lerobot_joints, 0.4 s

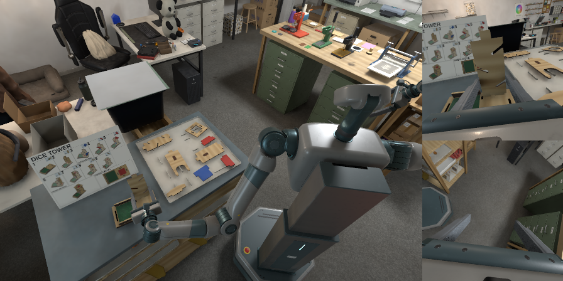R joints 49 67 -14 121 -88 98 -25, 528 -380 299, 39 33 -86, 88 -39 25, 128. L joints -34 16 116 81 -87 82 -66, -82 830 75, 79 54 -31, 57 -82 1, 75. Torso joints 745. Base. Camera -572 422 1087, 66 8 -75, 14 -99 2
{"right_j1.pos": 48.8, "right_j2.pos": 66.8, "right_j3.pos": -14.5, "right_j4.pos": 121.5, "right_j5.pos": -87.5, "right_j6.pos": 98.3, "right_j7.pos": -24.6, "right_grip.pos": 100, "left_j1.pos": -33.6, "left_j2.pos": 16.1, "left_j3.pos": 116.2, "left_j4.pos": 81.4, "left_j5.pos": -87.4, "left_j6.pos": 82.1, "left_j7.pos": -66.3, "left_grip.pos": 58, "t1.pos": 745.1, "forward.pos": 0.0, "left.pos": 0.0, "turn_left.pos": 0.0}

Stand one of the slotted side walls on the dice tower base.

{"right_j1.pos": 48.8, "right_j2.pos": 66.8, "right_j3.pos": -14.5, "right_j4.pos": 121.5, "right_j5.pos": -87.5, "right_j6.pos": 98.3, "right_j7.pos": -24.6, "right_grip.pos": 100, "left_j1.pos": -31.4, "left_j2.pos": 15.6, "left_j3.pos": 118.4, "left_j4.pos": 77.7, "left_j5.pos": -83.1, "left_j6.pos": 82.8, "left_j7.pos": -72.2, "left_grip.pos": 51, "t1.pos": 745.2, "forward.pos": 0.0, "left.pos": 0.0, "turn_left.pos": 0.0}
